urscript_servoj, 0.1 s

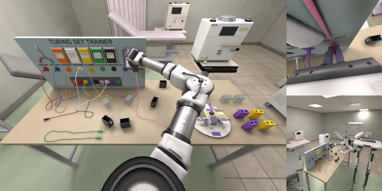R joints 39 99 -90 88 -115 65 57, 945 52 210, 66 0 -75, 0 -100 0, 11. Torso joints 683. Base. Head 0 45. Camera 249 0 627, 71 0 -71, 0 -100 0
servoj([0.6822, 1.7214, -1.5659, 1.5435, -2.0090, 1.1387, 0.9930])
rq_move(229)
set_torso([0.683])
set_base([0.000, 0.000, 0.0000])
set_head([0.0007, 0.7862])

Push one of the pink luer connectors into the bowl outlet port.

servoj([0.6652, 1.7125, -1.5716, 1.5066, -2.0228, 1.1157, 0.9803])
rq_move(254)
set_head([0.0033, 0.7858])
